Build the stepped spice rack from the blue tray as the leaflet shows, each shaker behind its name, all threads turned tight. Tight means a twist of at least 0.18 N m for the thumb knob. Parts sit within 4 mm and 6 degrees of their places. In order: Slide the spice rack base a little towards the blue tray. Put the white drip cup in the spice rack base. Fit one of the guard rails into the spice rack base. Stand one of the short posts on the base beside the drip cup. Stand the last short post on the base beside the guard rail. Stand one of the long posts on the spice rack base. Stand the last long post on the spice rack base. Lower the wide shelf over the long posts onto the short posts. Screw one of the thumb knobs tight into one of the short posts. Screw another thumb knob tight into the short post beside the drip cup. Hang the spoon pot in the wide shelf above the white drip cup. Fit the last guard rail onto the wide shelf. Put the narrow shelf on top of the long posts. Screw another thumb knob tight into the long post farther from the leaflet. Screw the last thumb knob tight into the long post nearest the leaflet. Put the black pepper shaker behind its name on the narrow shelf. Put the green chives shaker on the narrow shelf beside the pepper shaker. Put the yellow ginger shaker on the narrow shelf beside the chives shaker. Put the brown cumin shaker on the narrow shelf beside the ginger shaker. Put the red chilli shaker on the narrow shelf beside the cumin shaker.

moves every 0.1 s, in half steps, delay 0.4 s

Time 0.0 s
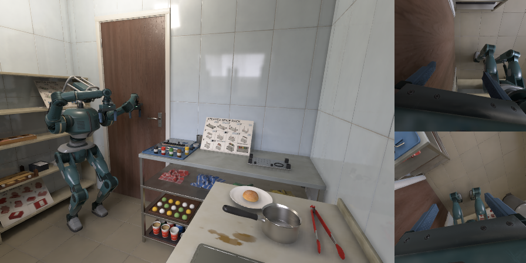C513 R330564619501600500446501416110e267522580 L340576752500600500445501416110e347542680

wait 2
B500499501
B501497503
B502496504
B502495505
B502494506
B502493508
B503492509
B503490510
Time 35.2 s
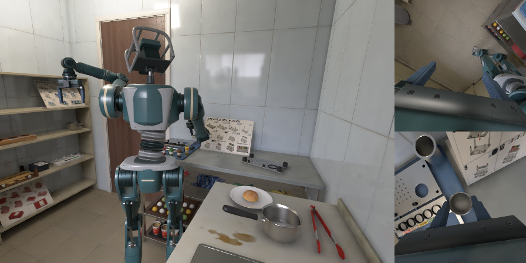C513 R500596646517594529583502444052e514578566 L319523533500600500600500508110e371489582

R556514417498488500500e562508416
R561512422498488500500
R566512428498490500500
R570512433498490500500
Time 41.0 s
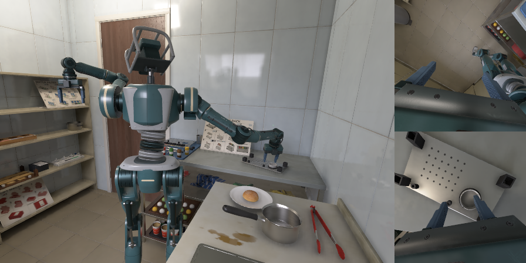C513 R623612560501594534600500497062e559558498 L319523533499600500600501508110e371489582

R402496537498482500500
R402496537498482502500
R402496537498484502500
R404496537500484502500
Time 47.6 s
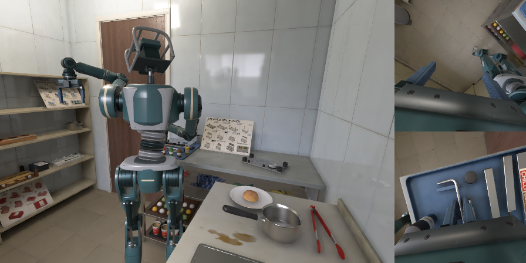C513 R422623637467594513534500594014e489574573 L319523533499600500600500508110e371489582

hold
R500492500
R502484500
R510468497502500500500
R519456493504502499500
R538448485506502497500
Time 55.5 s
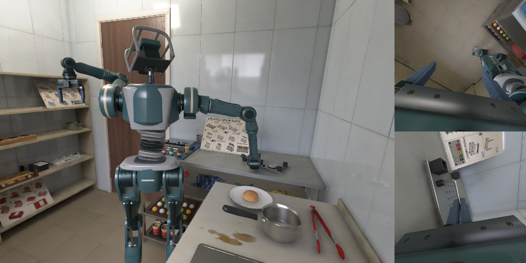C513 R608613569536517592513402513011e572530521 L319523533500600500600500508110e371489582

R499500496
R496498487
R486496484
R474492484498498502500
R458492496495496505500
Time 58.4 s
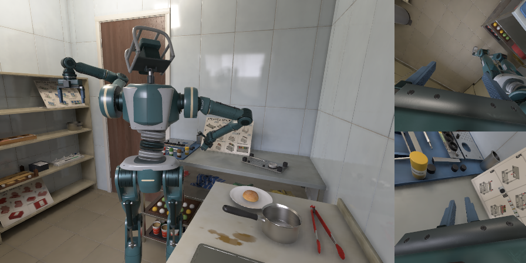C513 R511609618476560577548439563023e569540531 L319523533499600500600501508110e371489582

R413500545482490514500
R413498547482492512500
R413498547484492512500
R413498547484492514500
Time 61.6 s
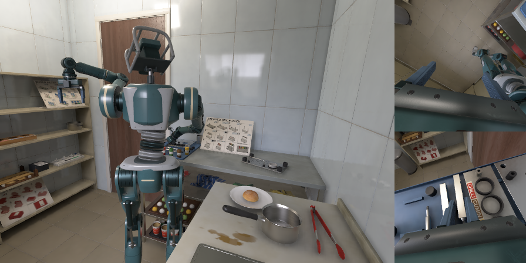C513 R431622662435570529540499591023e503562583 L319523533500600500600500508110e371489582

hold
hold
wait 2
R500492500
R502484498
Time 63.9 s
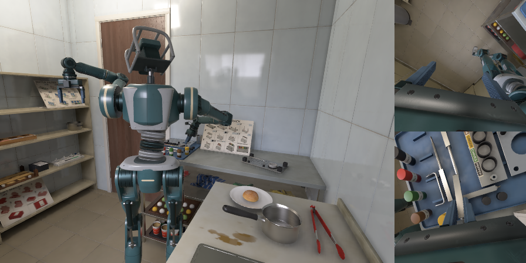C513 R486606630462592509545510589015e552544566 L319523533500600500600500508110e371489582

R594488444488502484500
R594488444488502482500
R594488446486502482500
R594488446486502482500
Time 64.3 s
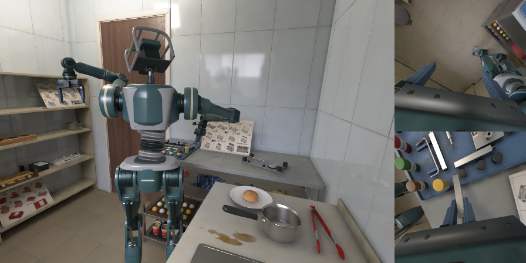C513 R506603618474597500549513587015e561537556 L319523533500600500600500508110e371489582

R594486446488502482500
R596486446488502482500
R596486446488504482500
R594486446488504482500
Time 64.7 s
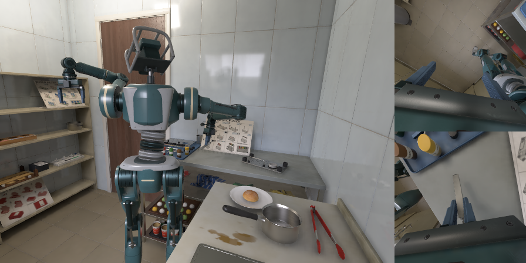C513 R526601606487599492552514584015e568530545 L319523533500600500600500508110e371489582

R594486446489502480500
R594486444489502480500
R594486444490502483500
R594486446490502483500
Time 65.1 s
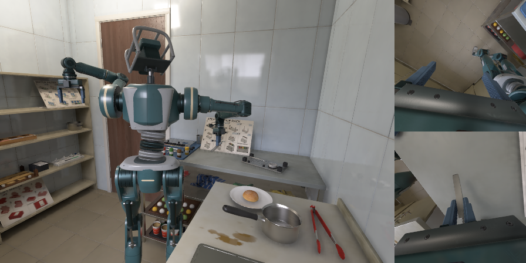C513 R547598594499599484556514582015e572523535 L319523533500600500600500508110e371489582

R594486446491502481500
R594486446491502481500e503480464
R594484446491502481500
R594484448491504481500
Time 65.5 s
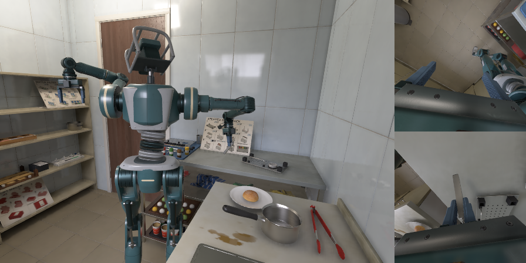C513 R568595582512596476559512580015e573516526 L319523533499600500600500508110e371489582

R594484446489502480500
R594484446491502481500
R594484446491502481500
R594486446493502481500
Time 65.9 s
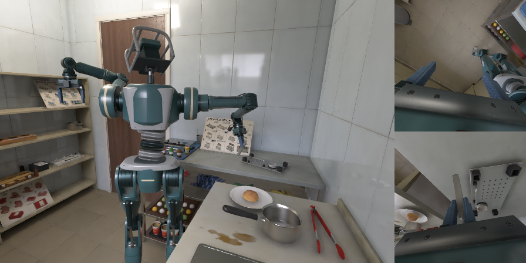C513 R588592570525592469562509578015e573512518 L319523533499600500600500508110e371489582

R594490446493502481500
R594500446493502479500
R592512448491500479500
R590520450491500481500
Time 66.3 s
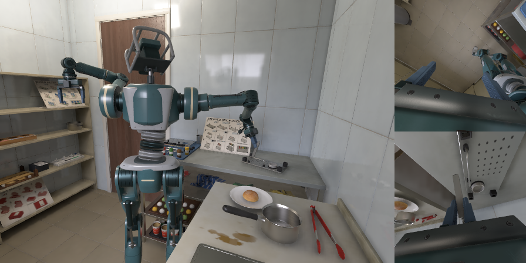C513 R608589559537585462564506576015e572508514 L319523533500600500600500508110e371489582

R581522454492500483500
R559518468496500487500
R535512481497500492500
R515506492
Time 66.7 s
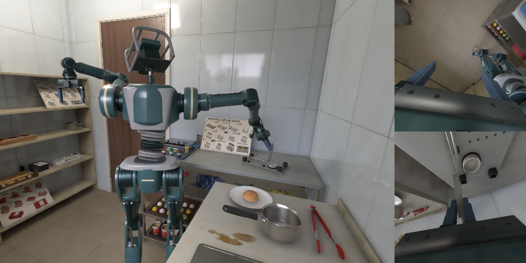C513 R629591547549576457566501575015e573508516 L319523533500600500600500508110e371489582

hold
hold
hold
R500504502
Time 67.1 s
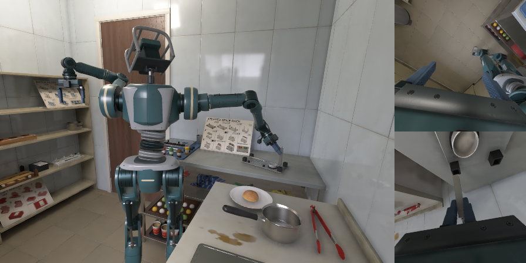C513 R638594542553571455566499575015e573510518 L319523533500600500600500508110e371489582

R500508502
R502514502
R502516502
R500516502
R500514502
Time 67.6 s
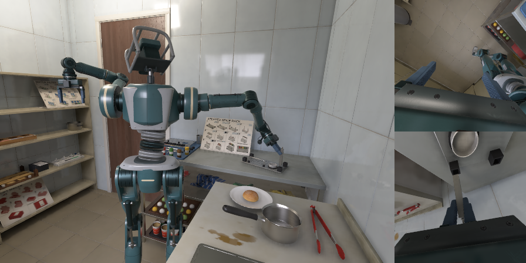C513 R638595542553571455566499575015e573510519 L319523533499600500600500508110e371489582

R500510500
R500506500
hold
hold
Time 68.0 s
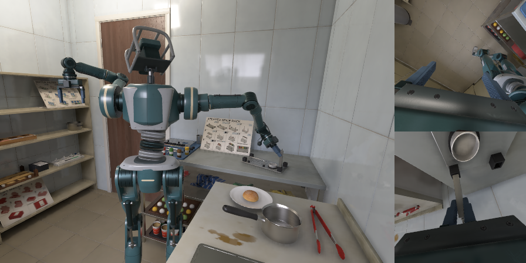C513 R638598542553571455566499575015e573512520 L319523533499600500600500508110e371489582

hold
R500504500
R500510500
R500516500
R500520500
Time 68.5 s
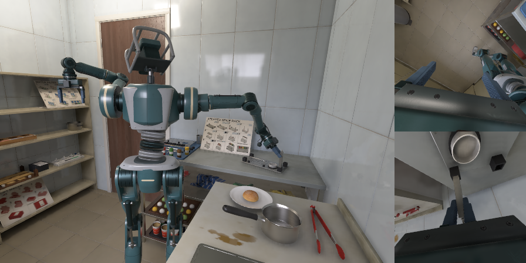C513 R638599542553571455566499575015e573513521 L319523533499600500600501508110e371489582

R500520500
R500518502
R500512500
R500508500502500500500
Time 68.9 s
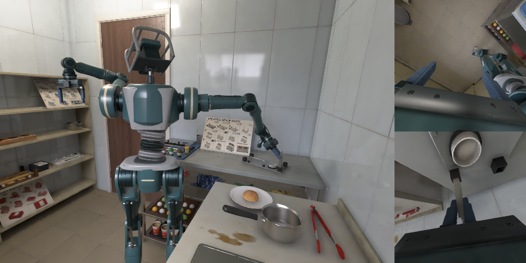C513 R638602542553572455566499575015e573515522 L319523533500600500600500508110e371489582

hold
hold
R500506502500500500510
R500506502500500500508
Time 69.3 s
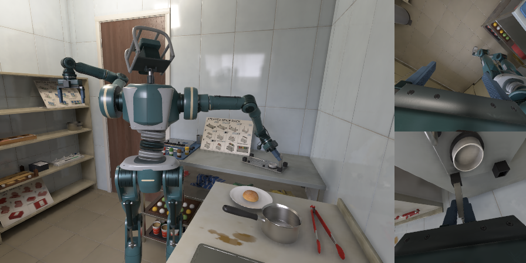C513 R638605542553572455566499575015e573516524 L319523533500600500600500508110e371489582

hold
hold
hold
R495494503
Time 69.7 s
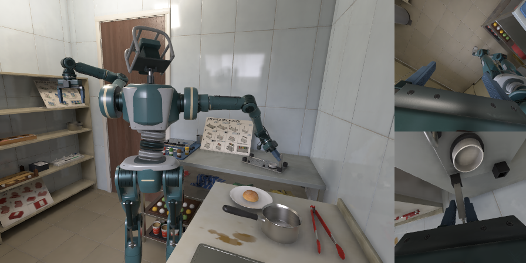C513 R638606543553572455566499575024e573516524 L319523533499600500600501508110e371489582

R491486507
R484474512
R477468519500498502500
R464474527499494508500
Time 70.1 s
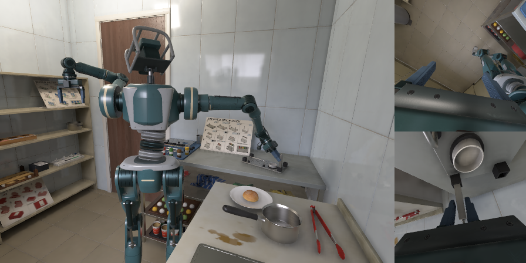C513 R638605543553572455566498575023e573516524 L319523533499600500600501508110e371489582

R449486535496490512500
R434498543494484515500
R425508550493480521500
R420510554493478523500
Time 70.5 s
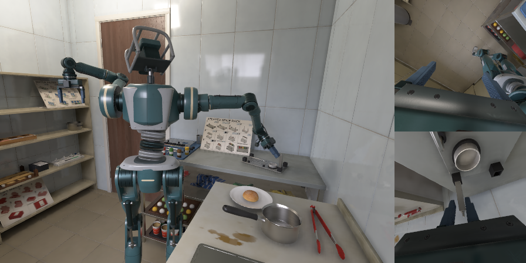C513 R632599547552573456564500577023e573513521 L319523533499600500600501508110e371489582

R416512553493476523500
R416512553493476521500
R418512551495476522500
R416512553495476522500
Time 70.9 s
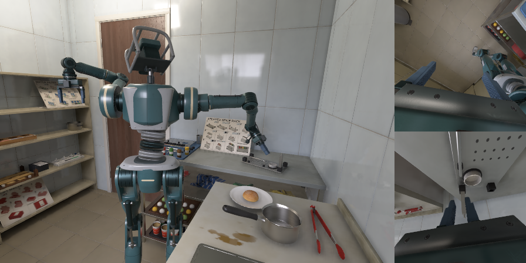C513 R617600557548578459552512585023e573513521 L319523533499600500600501508110e371489582

R416510553495476522500
R418510553495474520500
R418510551495474520500
R416512553497474520500
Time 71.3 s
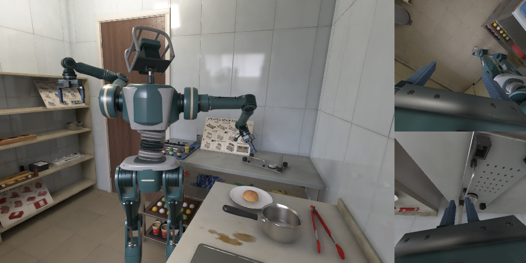C513 R599602569542583465533523592023e573516525 L319523533499600500600501508110e371489582

R416512553497474520500
R418510553497474520500
R418510551498474518500e490522543
R418510553500472518500e486524546
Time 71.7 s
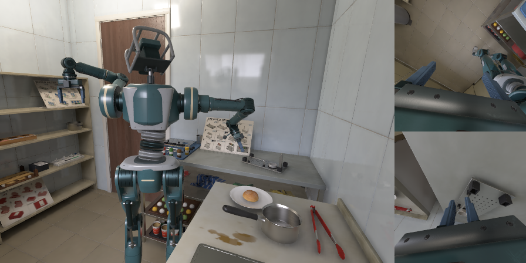C513 R580604580536588470510529595023e572521531 L319523533499600500600501508110e371489582

R416508555500472518500e484526544
R416512551500472518500e482526544
R418510553500472516500
R418510553500472516500
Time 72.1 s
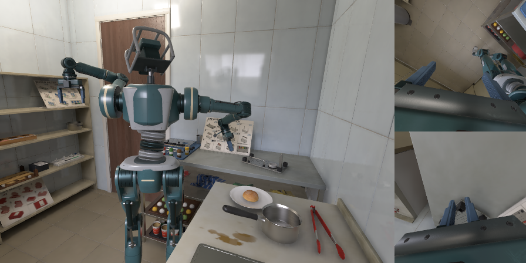C513 R563606592530592475486530595023e570527540 L319523533499600500600501508110e371489582

R416510553502472516500
R416510553502470514500
R416510553502470514500
R416510553504470515500
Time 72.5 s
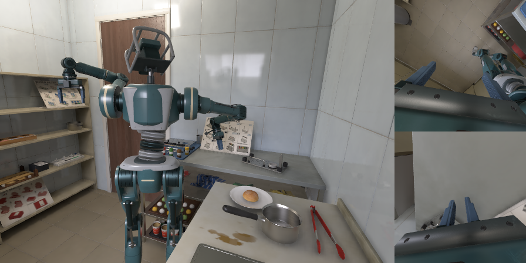C513 R544608603523595480463527589023e565533551 L319523533499600500600501508110e371489582

R418508553504470515500
R418508553504470513500
R416510553504470513500
R416510553506470513500
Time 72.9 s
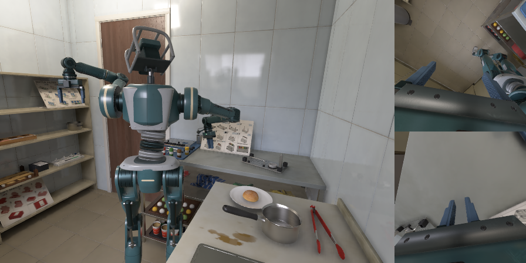C513 R526610615516598486442521579023e558539561 L319523533499600500600501508110e371489582

R418508553506472513500
R418508553507470511500e446508543
R416508553507470511500
R420508552507472511500
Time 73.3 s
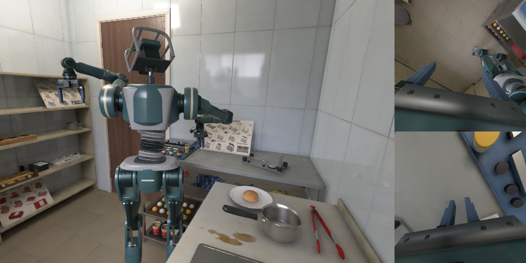C513 R508612626509599492424512564023e547544571 L319523533499600500600501508110e371489582

R427508545507474509500
R447506533507480507500
R469504520503488505500
R486500510
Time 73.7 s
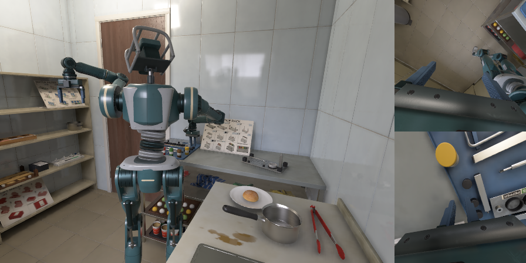C513 R490614638502600498411503546023e535546580 L319523533499600500600501508110e371489582

hold
R500500500502500500500
hold
hold
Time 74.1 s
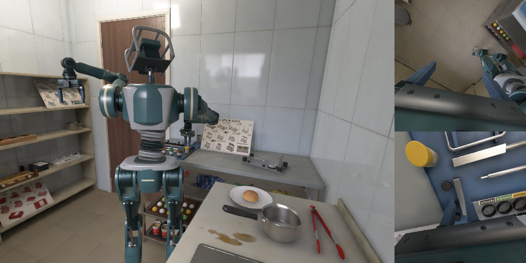C513 R483614643499600500407499537023e528547584 L319523533499600500600501508110e371489582

R500506500
R500514500
R500524500
R500532500498498498500
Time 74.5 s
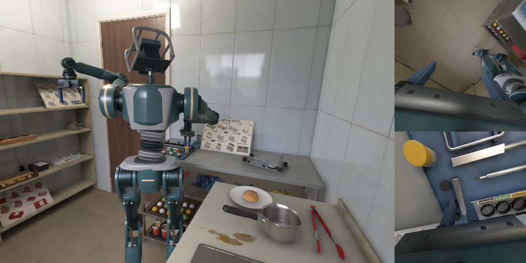C513 R482614643499600501407498536023e529547584 L319523533499600500600501508110e371489582

R500532500
R500526500
R500518500
R500512500
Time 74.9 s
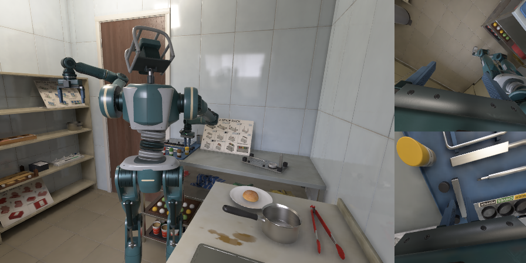C513 R482619643499600501407499536023e527549583 L319523533499600500600501508110e371489582

hold
hold
R500500500
hold
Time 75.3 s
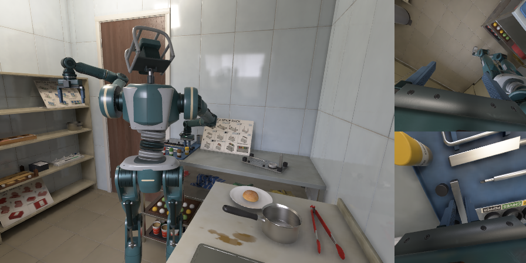C513 R482624643500600500407500536023e525550583 L319523533499600500600501508110e371489582

R500500500500500500477
hold
hold
hold
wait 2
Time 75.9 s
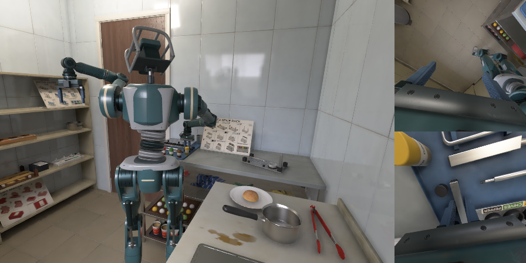C513 R482624643500600501407500536016e525551583 L319523533499600500600500508110e371489582

R500492500
R500482498
R506468497502500498500
R517458492505502497500
R537460483512504489500
R558470472518506484500
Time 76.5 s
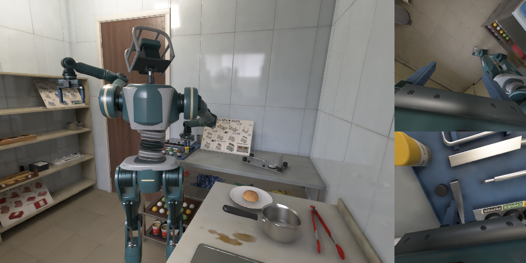C513 R482623643500600501407500536015e526550583 L319523533499600500600500508110e371489582

R574482462521508481500
R582488459523508479500e571478455
R585490457525508477500
R585488457525510477500
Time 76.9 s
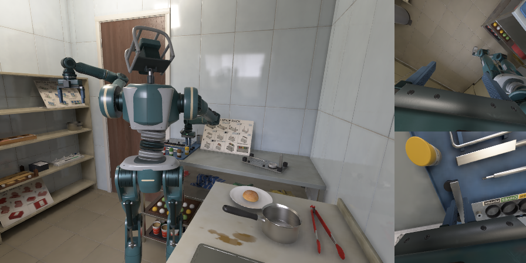C513 R488615640505600507407502538015e536546579 L319523533500600500600500508110e371489582

R585490457525510479500
R585488457527508479500
R585488457527508479500
R585486457527508479500
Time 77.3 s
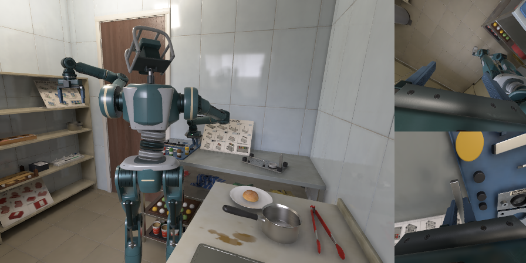C513 R506612631522594524411509545015e551542569 L319523533500600500600500508110e371489582

R585486457527508479500
R585486457529508480500
R583486457529506480500
R583486457529506480500
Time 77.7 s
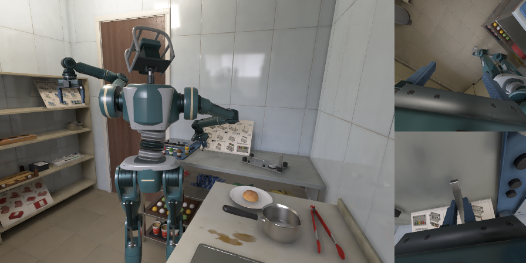C513 R524609622538583540416513553015e561538555 L319523533500600500600500508110e371489582

R583484457529506480500
R583484455531506482500
R583484455531506482500
R581482454531504482500
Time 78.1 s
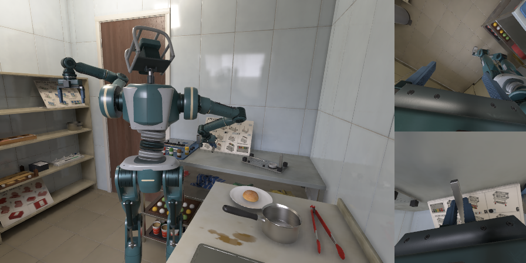C513 R542606612552566554421513560015e568533543 L319523533500600500600500508110e371489582

R581482454531504482500
R583484455531504482500
R581482454531502482500
R579484454531502482500
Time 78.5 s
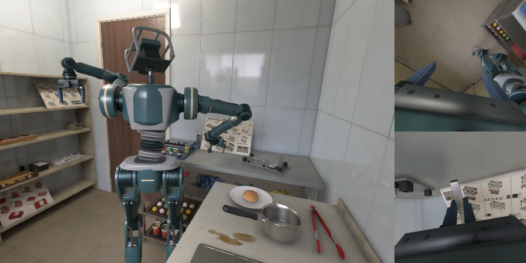C513 R560603603562545564425509566015e572527533 L319523533500600500600500508110e371489582

R577490454529502482500
R568496459526502483500
R551500469520502489500
R531504480513502494500
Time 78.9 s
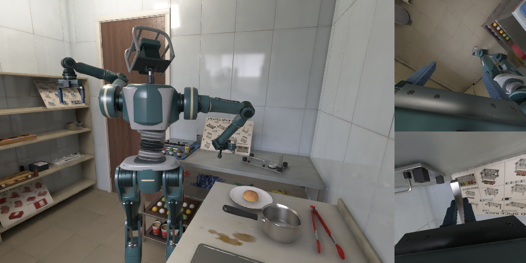C513 R578599592568521570427503569015e572525528 L319523533500600500600500508110e371489582

R513502492
hold
hold
R500500500
